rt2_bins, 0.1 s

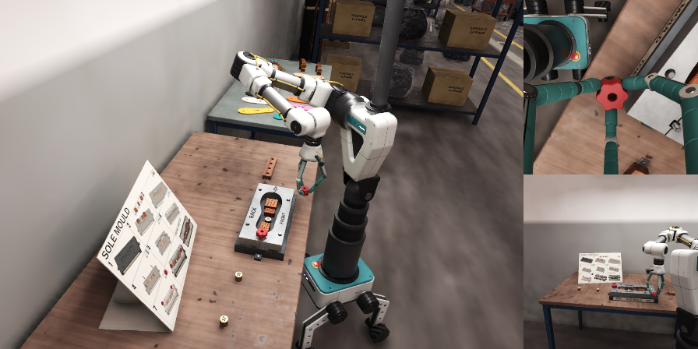R 251 -7 85, 0 0 -100, 86 -51 0, 30, tips 0 -19 199, 19 11 199, -19 12 199. Base. Camera 876 994 900, -34 -77 -55, -93 36 7

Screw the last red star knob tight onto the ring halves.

0 137 122 132 128 128 127 233 128 128 128 128 128 128 128 128 128 128 128 128
